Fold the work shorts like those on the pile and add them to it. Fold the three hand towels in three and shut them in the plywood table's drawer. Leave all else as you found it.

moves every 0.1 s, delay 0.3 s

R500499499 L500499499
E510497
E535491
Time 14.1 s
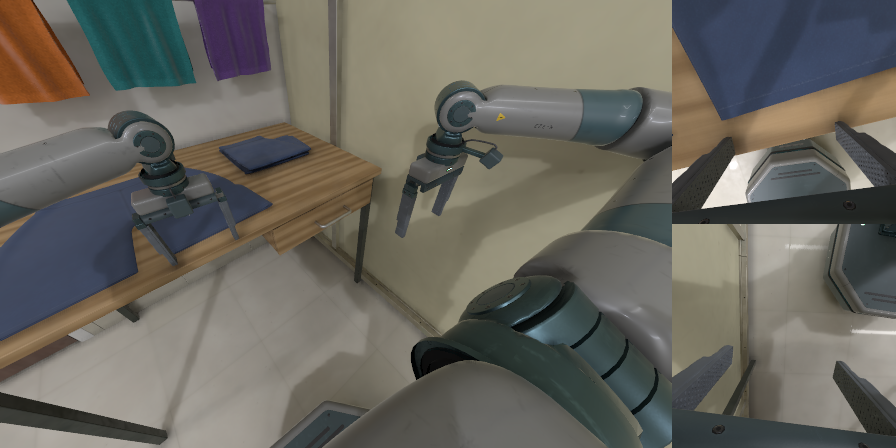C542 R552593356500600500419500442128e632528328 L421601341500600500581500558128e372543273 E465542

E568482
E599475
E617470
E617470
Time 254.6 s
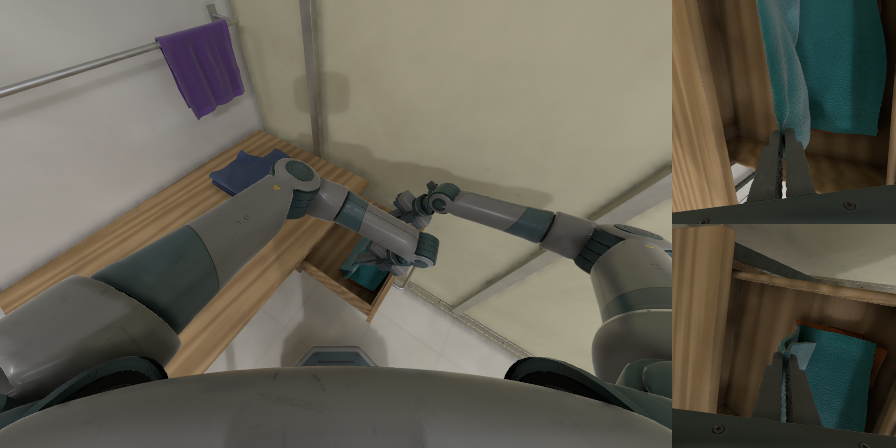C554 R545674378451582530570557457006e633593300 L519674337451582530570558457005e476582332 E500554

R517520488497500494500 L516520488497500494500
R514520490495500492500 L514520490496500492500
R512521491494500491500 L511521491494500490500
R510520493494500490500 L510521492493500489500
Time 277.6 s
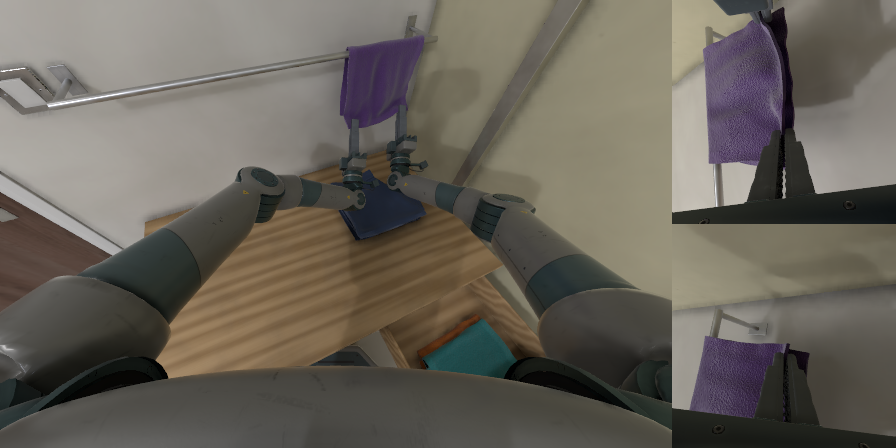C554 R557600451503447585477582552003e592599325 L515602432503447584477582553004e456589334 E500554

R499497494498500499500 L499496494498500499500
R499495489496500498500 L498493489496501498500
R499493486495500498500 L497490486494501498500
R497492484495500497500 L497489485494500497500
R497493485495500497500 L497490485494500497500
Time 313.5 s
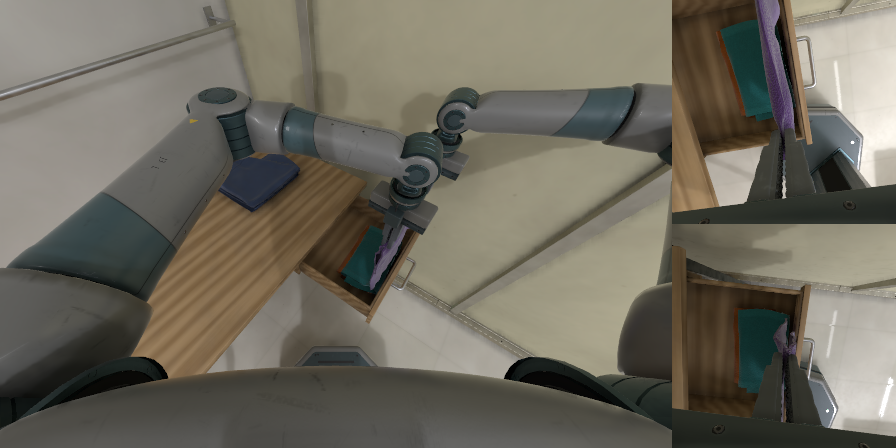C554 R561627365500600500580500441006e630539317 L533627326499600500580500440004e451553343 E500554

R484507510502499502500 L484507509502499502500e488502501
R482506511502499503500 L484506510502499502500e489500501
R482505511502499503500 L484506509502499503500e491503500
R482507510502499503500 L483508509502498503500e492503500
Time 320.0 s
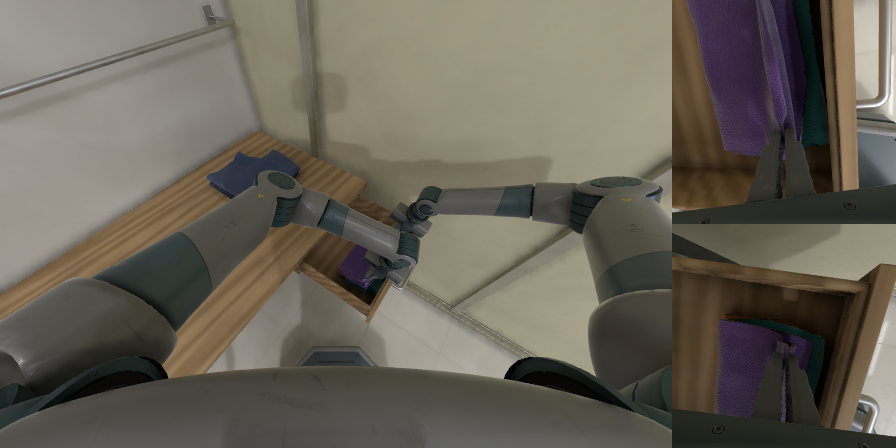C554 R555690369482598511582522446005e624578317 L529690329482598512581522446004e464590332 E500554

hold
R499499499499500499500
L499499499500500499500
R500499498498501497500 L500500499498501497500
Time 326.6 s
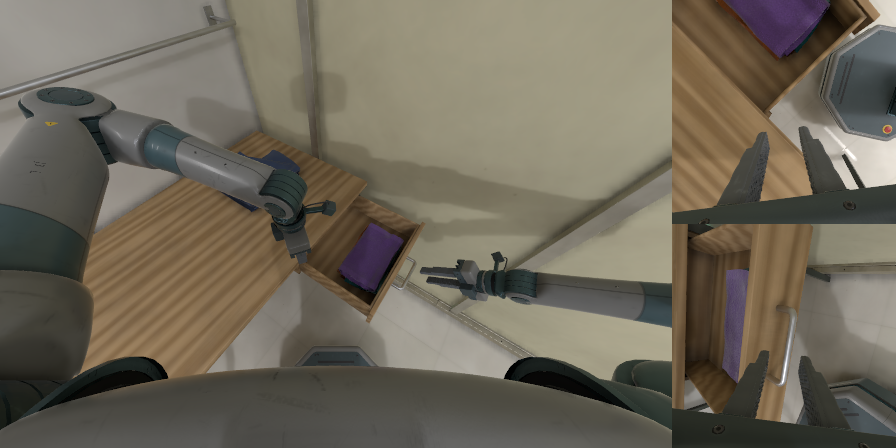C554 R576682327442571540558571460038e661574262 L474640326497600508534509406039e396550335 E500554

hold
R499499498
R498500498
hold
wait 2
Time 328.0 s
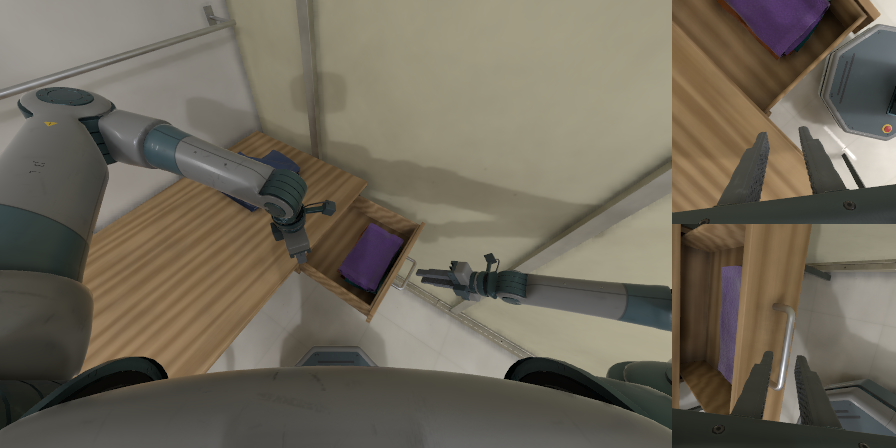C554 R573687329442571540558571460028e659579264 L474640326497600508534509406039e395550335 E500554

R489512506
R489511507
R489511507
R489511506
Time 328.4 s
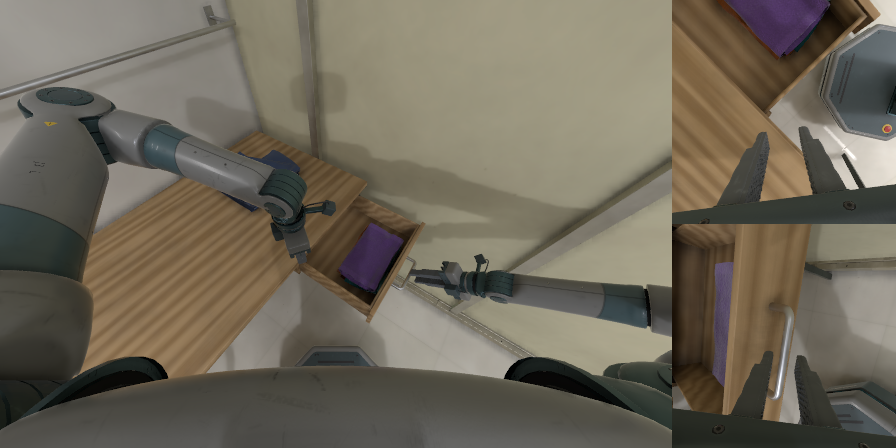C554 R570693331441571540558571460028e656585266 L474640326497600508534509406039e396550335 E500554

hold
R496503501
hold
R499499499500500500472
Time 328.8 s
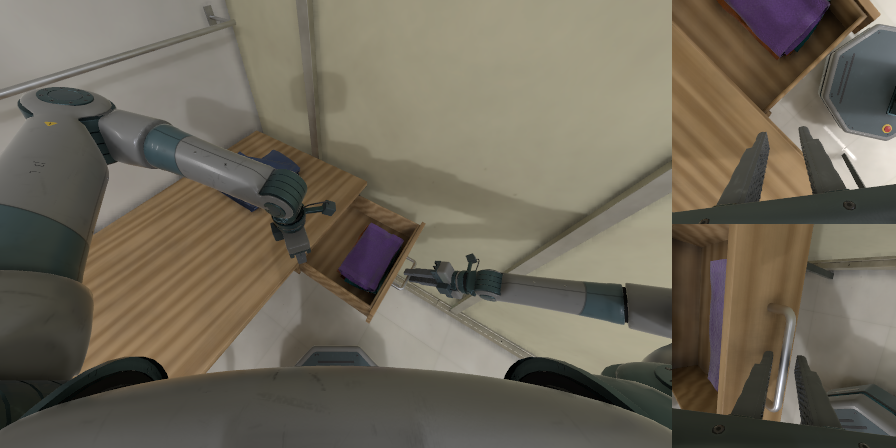C554 R566697334441571540558571460028e653590268 L474640326497600508534509406039e396550335 E500554

hold
hold
hold
hold
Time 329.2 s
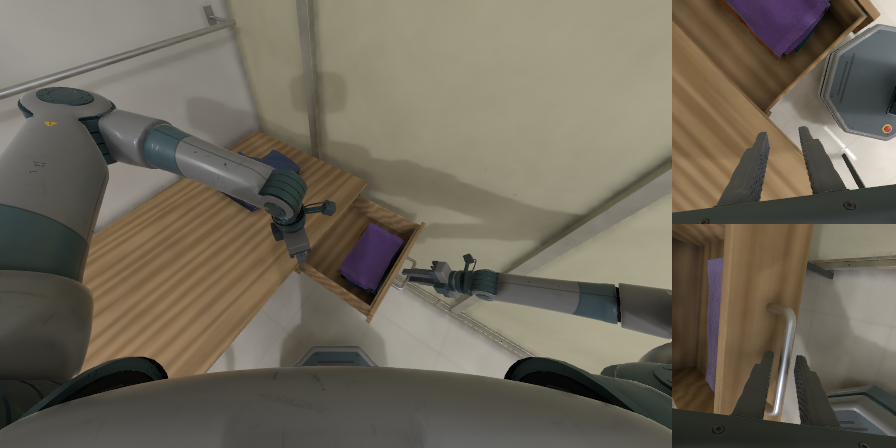C554 R565698334442571540558571460014e652591269 L474640326497600508534509406039e396550335 E500554

hold
R498500500
R497500501
R495500502
R494500503
R492500504
R490500506
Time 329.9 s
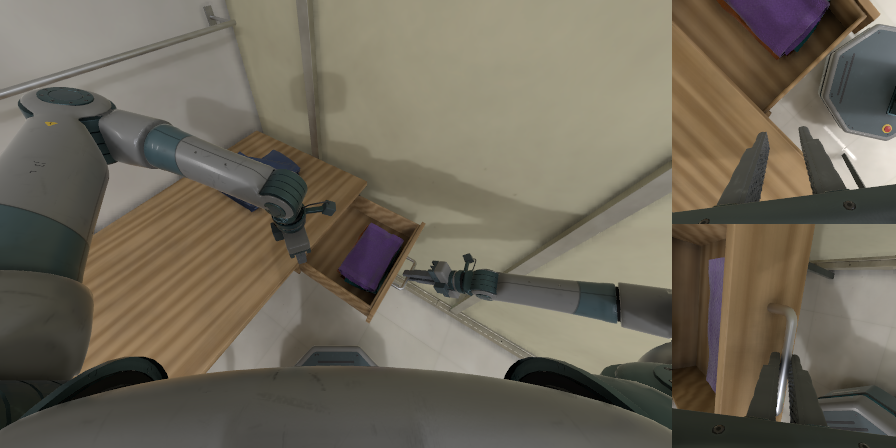C554 R565698334441571540558571460012e652591269 L474640326497600508534509406039e396550335 E500554

R488500507
R486500508
R485500509
R484500510
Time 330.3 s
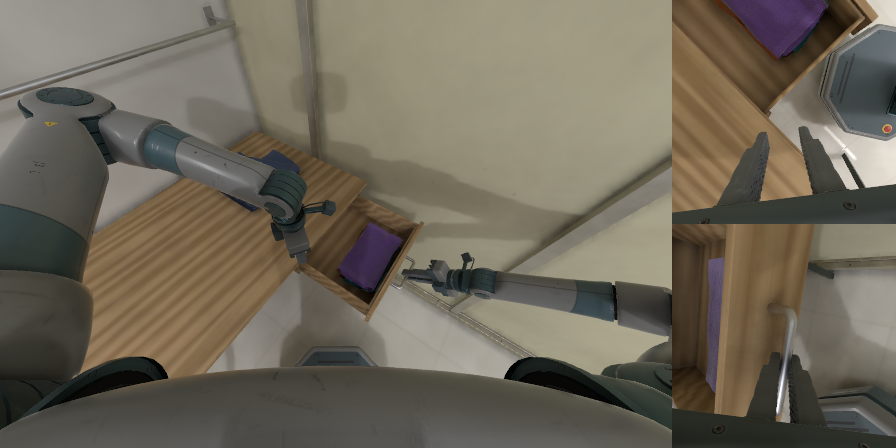C554 R564698335442571540559570460012e652592270 L474640326497600508534509406039e395550335 E500554

R484500510
R483500510
R479500513
R473500517e486517512
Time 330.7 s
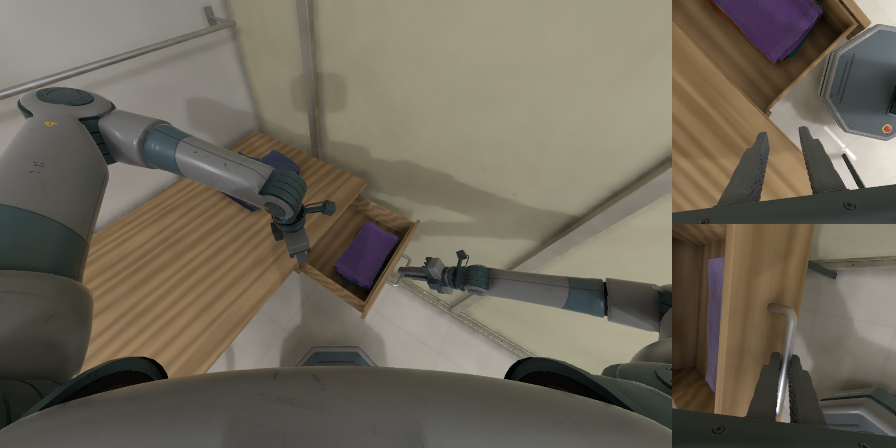C554 R560698338442571540559570460012e650593272 L474640326497600508534509406039e395550335 E500554

R469500519e483519514
R468500520e482519516
R468500520e481517518
R468500520e480516519
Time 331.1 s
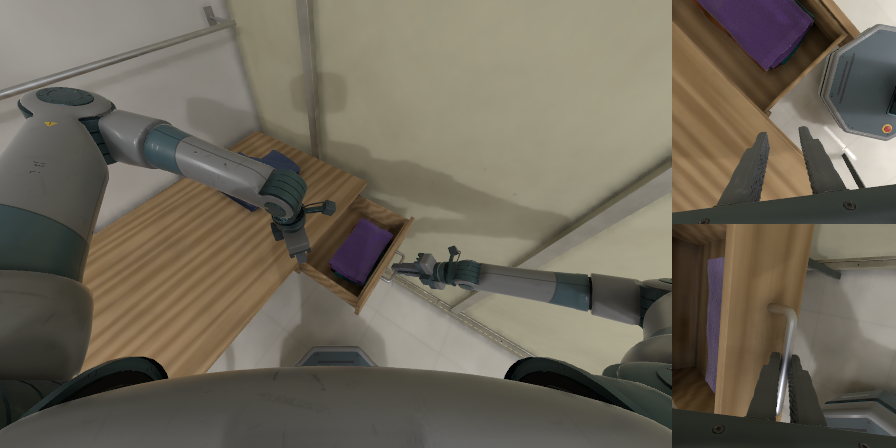C554 R554698342442571539559570460012e647596275 L474640327497600508534509406039e395550335 E500554

R468500519e480515519
R468500519e479514520
R468500519e479514520
R468500519e478513520
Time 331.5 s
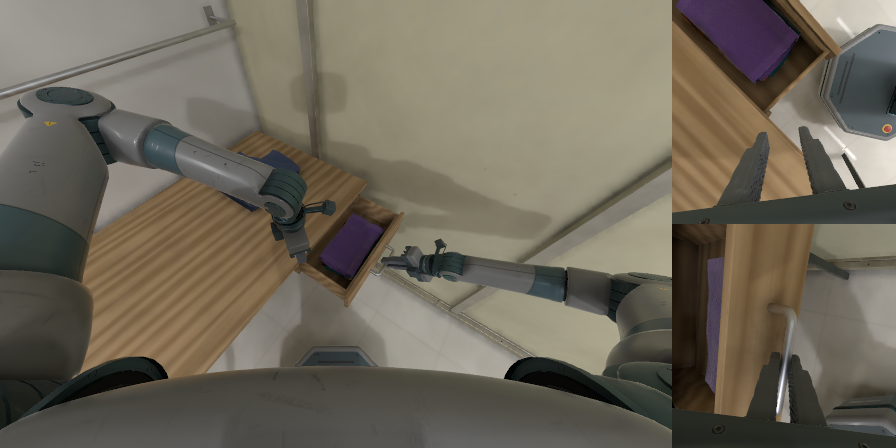C554 R545698348442571539559570460012e642602280 L474640326497600508534509406039e396550335 E500554

R468500519e477513520
R468500519e476512520
R467500519e476511520
R467500519e475511520
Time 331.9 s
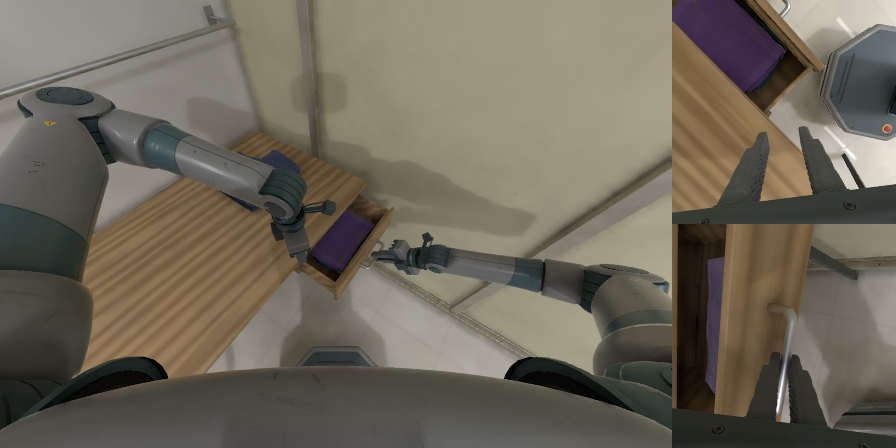C554 R536698355442571540559570460012e636605286 L474640326497600508534509406039e396550335 E500555

R467500519e474510520
R467500519e474509520
R468500519e473509520
R468500519e473508520
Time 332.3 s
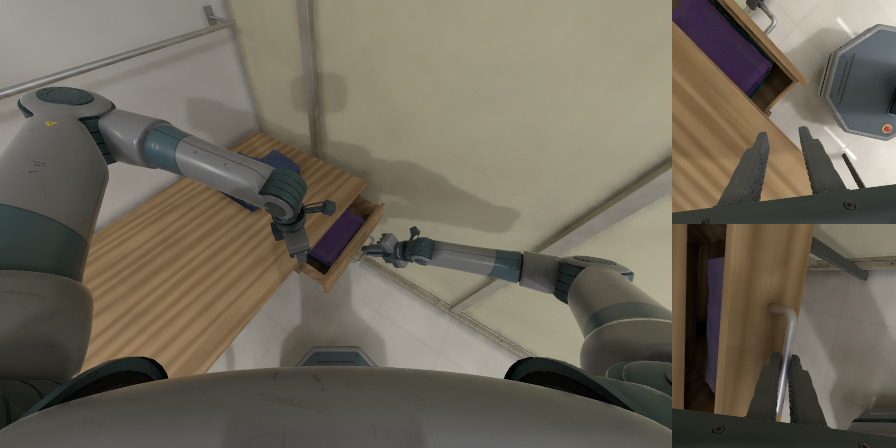C554 R526698361442571540559570460012e629609292 L474640326497600508534509406039e396550335 E500554

R468500518e472508519
R468500518e472506519
R472500515e476505516
R477500512e480504513
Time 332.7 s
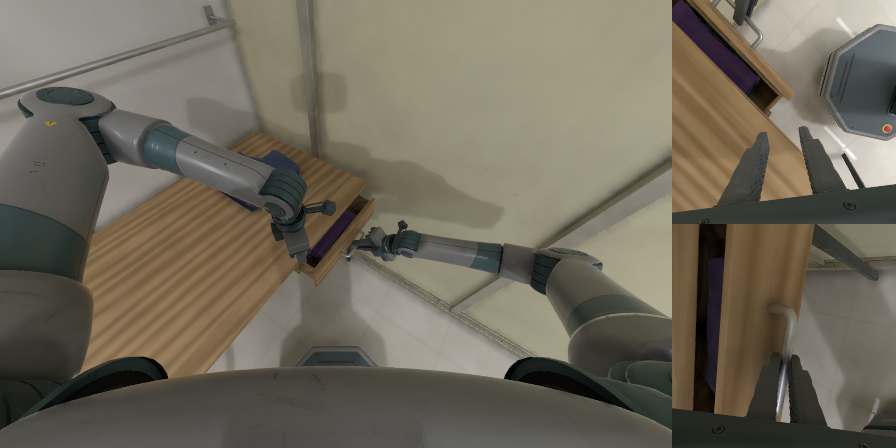C554 R517698367442571540559570460012e621611299 L474640326497600508534509406039e396550335 E500554

R481500509e483504510
R483499507e484503509
R483499508e484503509
R483499508e484503509
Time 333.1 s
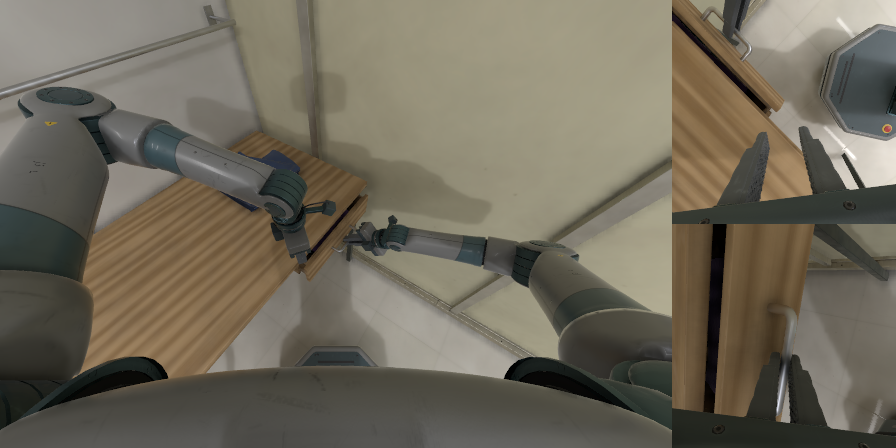C554 R510698372442571540559570460012e614612304 L474640326497600508534509406039e396550335 E500554

R484499506e486503508
R487500505e488502507
R489500503e490502505
R489500503e490502505
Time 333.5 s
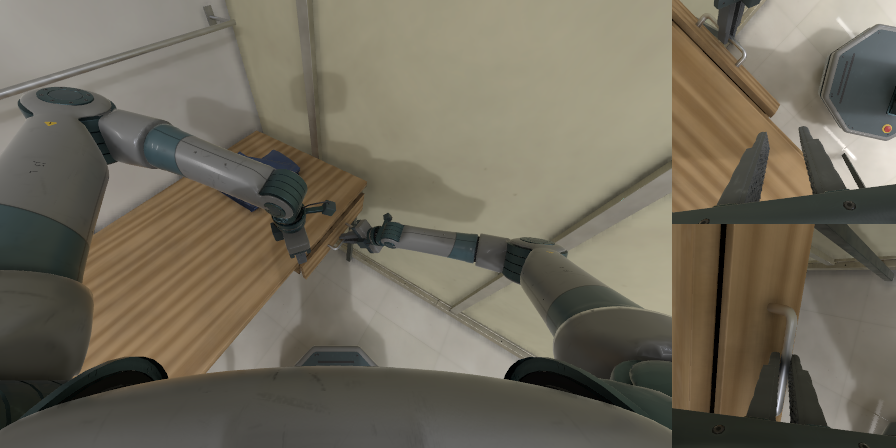C554 R506698375442571539559570460012e610613306 L474640326497600508534509406039e396550335 E500554

R490500503e490502505
R489500503e490502505
Re492502503
hold
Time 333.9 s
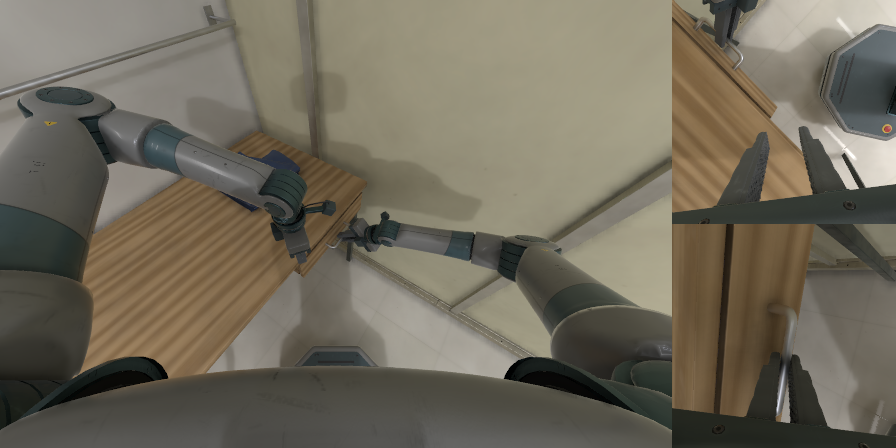C554 R504698376442571540559570460012e608613308 L474640326497600508534509406039e396550335 E500554

hold
hold
R493499500
R492499501
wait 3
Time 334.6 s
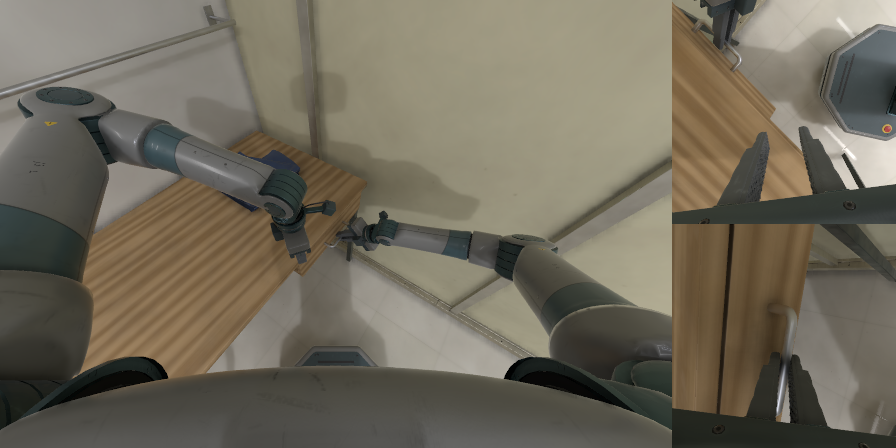C554 R503698377442571540559570460012e606613308 L474640326497600508534509406039e396550335 E500554

R495499500
R498499500500500501516
hold
R499500499
hold
R502498498
R505494496
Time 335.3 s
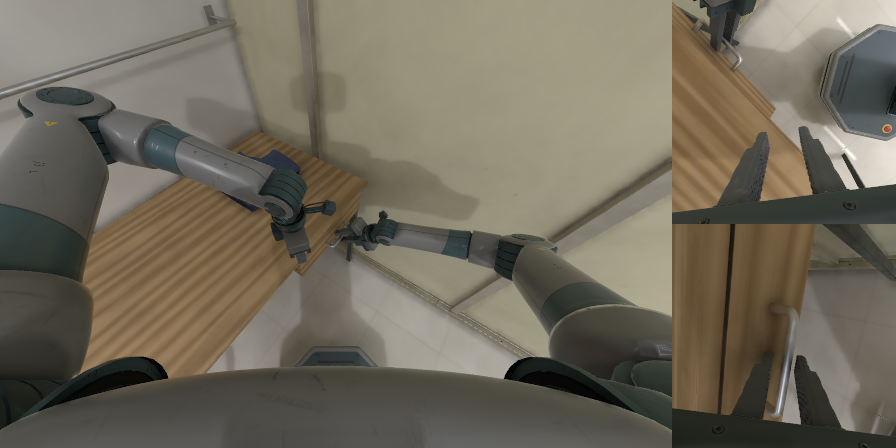C554 R503698377442571539559570460028e606613308 L474640326497600508534509406039e396550334 E500554

R508489494
R510486492
R511485491
R511485491
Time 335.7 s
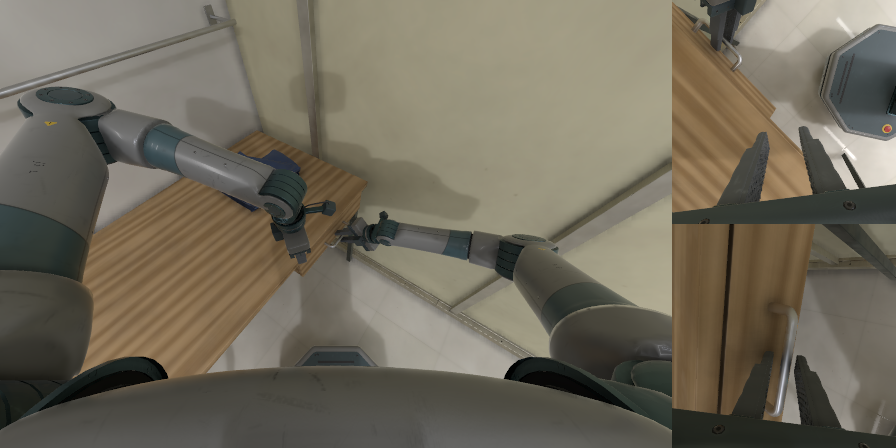C554 R503697377441571539558571460028e607613308 L474640326497600508534509406039e396550334 E500554

R512484491500500500517 L500499498500501500516
R515480489499500498500 L502496497
R518476487498500496534 L505492495500502500529
R521472486497500495500 L507489494
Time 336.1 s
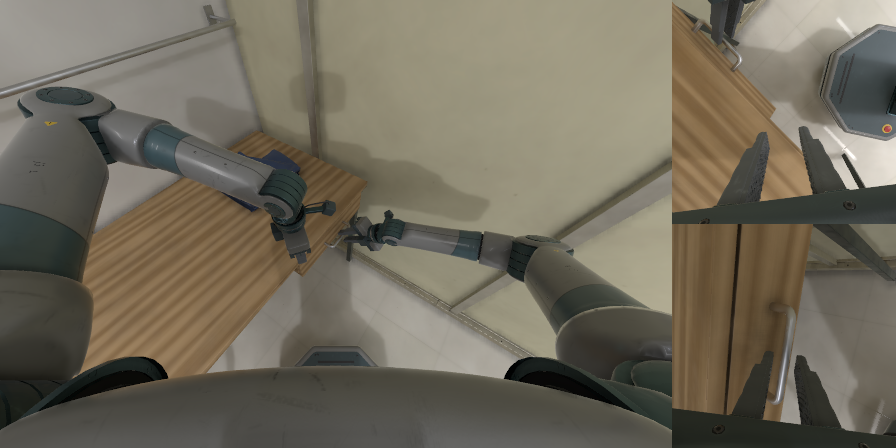C554 R507693374442571540558571460028e613611306 L474640326497600508534509406039e396550334 E500554

R522472485496500494516 L508488494500502500514
R522472484496500494500 L508488494
R522472485495500494517 L508489494500502500515
R522472485495500494500 L507489493500502500500
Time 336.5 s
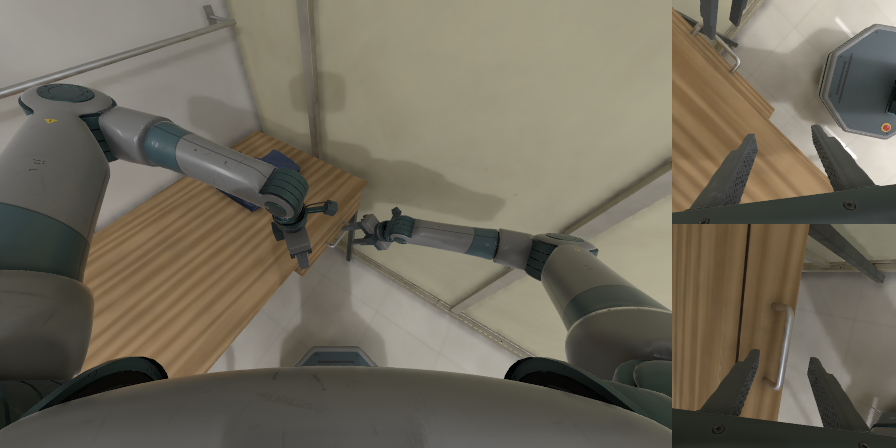C554 R513685370444574538561568458062e620606305 L476638325497600508532509406070e397548335 E500554

R522472485495500494517 L507489493500502500515
R522471484496499494500 L507489493500502500500
R522471484496499494516 L508489494500502500514
R522471485496499494500 L508488494500502500500
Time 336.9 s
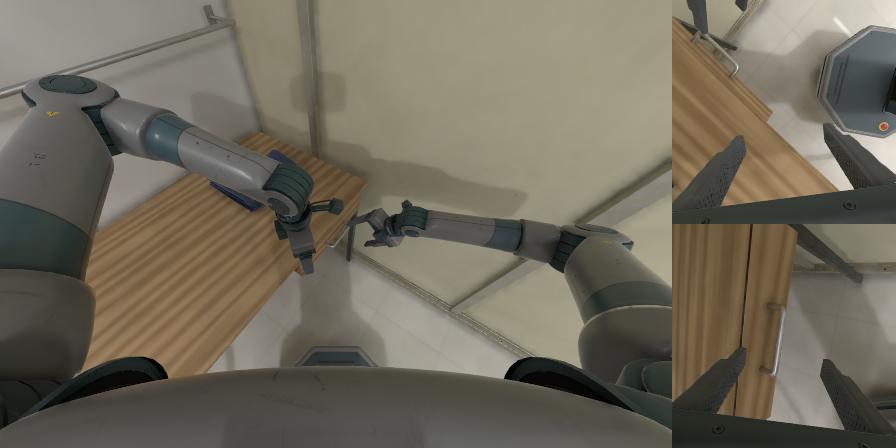C554 R521676365450579535565561455095e627597305 L478634323498600508530509405099e400546336 E500554

R521473486496500494500 L507489494
R514481490 L504492495500501500500
hold
hold
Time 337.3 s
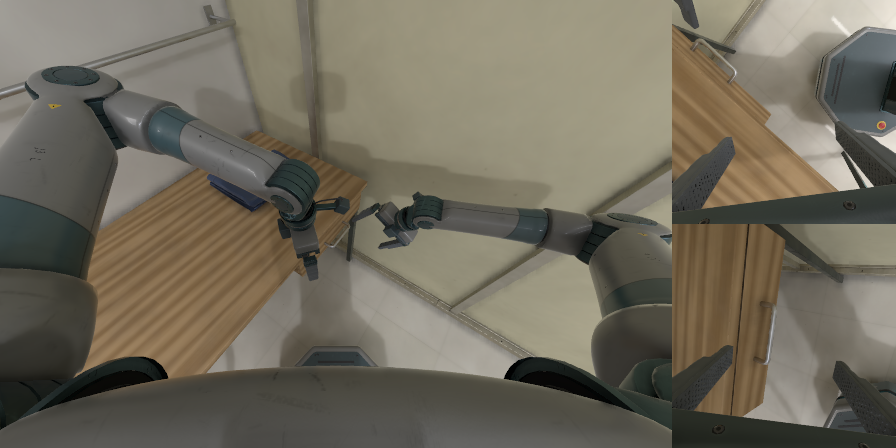C554 R528667361455584531569555453128e633588304 L481631321498600508528509404128e403543338 E500554

hold
hold
hold
R500499499
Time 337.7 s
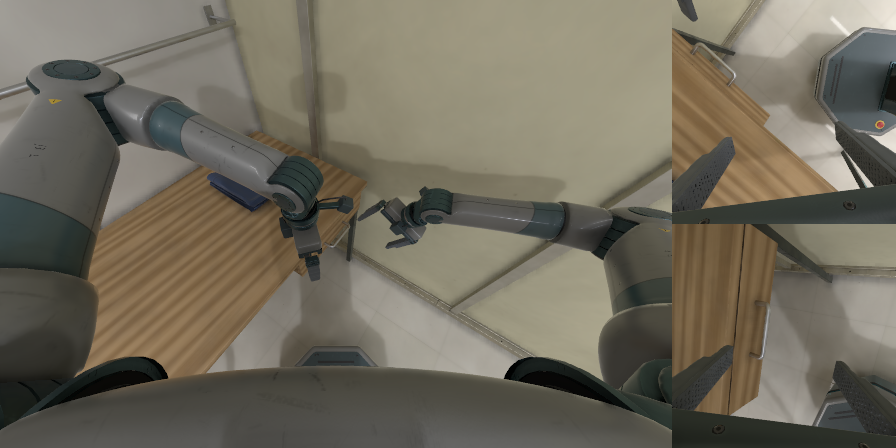C554 R532661358459586529571550451128e635584304 L482629320498600508527509404128e405542338 E500554

hold
R500499500
hold
hold
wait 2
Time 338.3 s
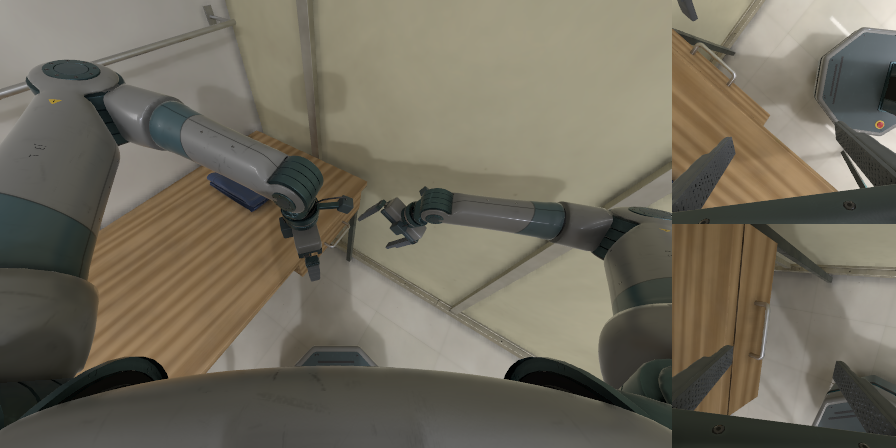C554 R533661358459586529571550451128e636584304 L482629320498600508527508404128e405542338 E500554

hold
hold
hold
hold
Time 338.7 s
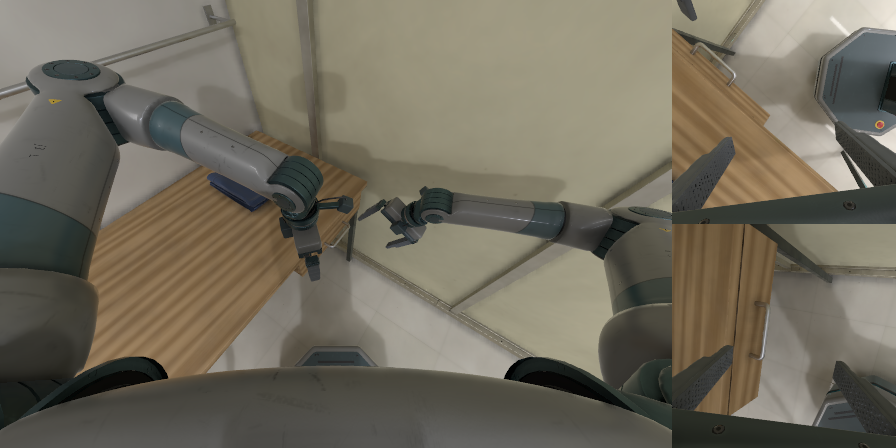C554 R533661358459586529571550451128e635584304 L482629320498600508527508404128e405542338 E500554

hold
hold
hold
hold
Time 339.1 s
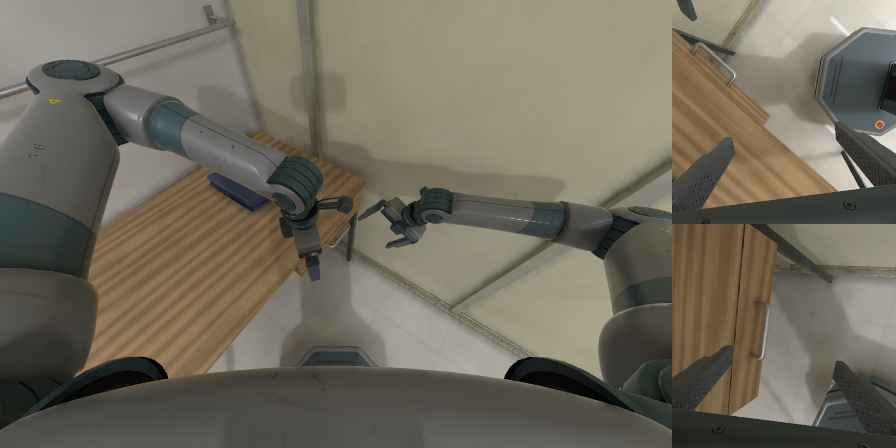C554 R533661358459586529571550451128e635584304 L482629320498600508527508404128e405542338 E500554

done
